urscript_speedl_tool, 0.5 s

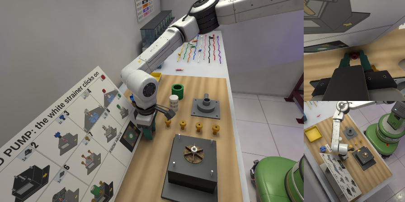R -52 472 385, 0 100 0, 28 0 96, 34. Base. Camera 494, -6 63 77, 100 10 0

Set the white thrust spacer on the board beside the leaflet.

speedl(in_tool([-0.023, -0.013, -0.114, 0.00, 0.00, 0.00]), a=5)
rq_move(172)
set_base([0.000, 0.000, 0.000])
